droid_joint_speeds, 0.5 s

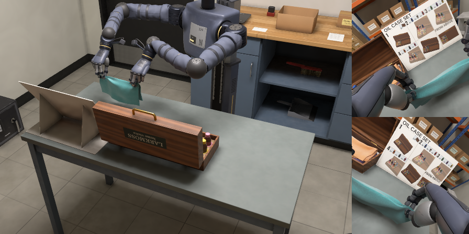R joints 93 57 -96 102 -106 50 -147, 593 -217 963, 0 8 -100, 94 35 3, 3, tips 16 41 123, 23 59 125, 6 58 124, -10 43 56, -22 42 51. L joints 81 13 -85 107 42 -101 111, 519 -36 963, 10 -16 -98, -93 -35 -4, 1, tips 17 -42 122, 23 -59 125, 6 -58 124, -10 -43 56, -22 -42 51. Torso joints 671. Base. Camera 1451 1393 1885, -53 -64 -56, -76 65 -1

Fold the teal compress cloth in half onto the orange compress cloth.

[-0.01, -0.21, 0.02, 0.16, -0.24, 0.12, 0.41, 1.00, 0.000, 0.002, -0.001, 0.000, 0.000, 0.000, 0.000, 0.000, 0.000, 0.000, 0.000, 0.000, 0.000, 0.000, 0.000, 0.00, 0.39, 0.01, 0.39, 0.04, -0.01, 0.01, 1.00, 0.000, 0.000, 0.000, 0.000, 0.000, 0.000, 0.000, 0.000, 0.000, 0.000, 0.000, 0.000, 0.000, 0.000, 0.000, -0.002, 0.000, 0.000, 0.000]
